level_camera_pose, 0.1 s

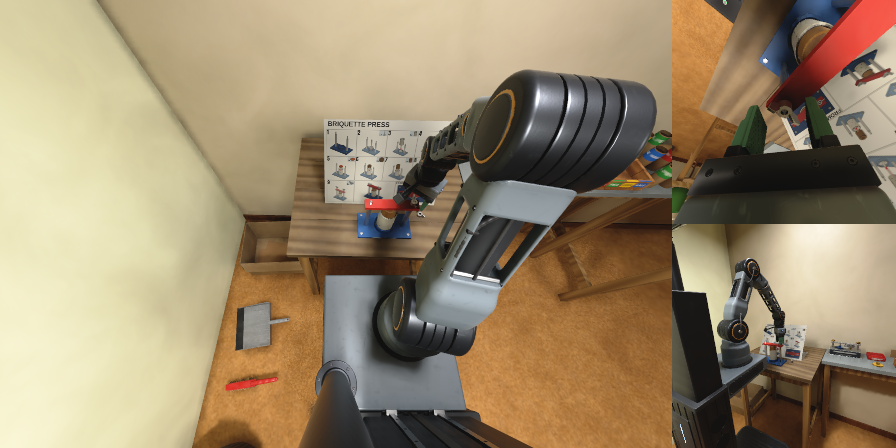R 242 591 401, 1 100 0, -75 0 66, 50. Base. Head 0 62. Camera 1593, 0 88 47, 100 0 0
R560648350501600500425500566050 B500500500 E500500

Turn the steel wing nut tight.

R560648350501600501420500560050 E500499
